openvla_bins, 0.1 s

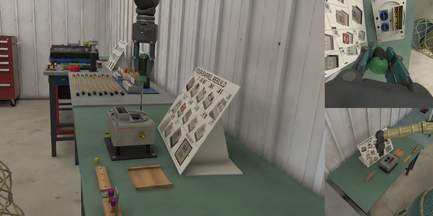R -66 -146 1096, -6 97 25, -99 -9 12, 31. Base. Camera 413, 6 -97 -26

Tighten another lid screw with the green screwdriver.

128 127 128 129 105 122 0 128 128 128
